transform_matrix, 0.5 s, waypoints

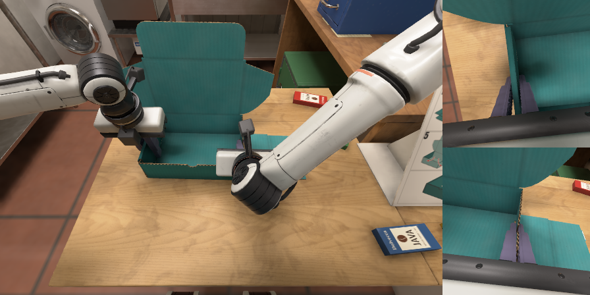R 496 -56 25, 81 -1 -59, -2 -100 -1, 2. L 471 184 24, 19 0 -98, 1 -100 0, 14. Base. Head 0 52. Camera 145 0 457, 62 0 -78, 0 -100 0
right matrix: 0.589 -0.020 0.808 0.496 -0.019 -1.000 -0.011 -0.056 0.808 -0.008 -0.590 0.025; gripper: 0.002
left matrix: 0.981 0.008 0.194 0.471 0.008 -1.000 0.000 0.184 0.194 0.001 -0.981 0.024; gripper: 0.014
base: 0.000 0.000 0.000
head: 0.001 0.902

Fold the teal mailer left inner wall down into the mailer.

right matrix: 0.642 -0.012 0.767 0.496 -0.019 -1.000 0.000 -0.056 0.767 -0.014 -0.642 0.018; gripper: 0.000
left matrix: 0.861 0.005 0.509 0.494 0.005 -1.000 0.001 0.183 0.509 0.002 -0.861 0.029
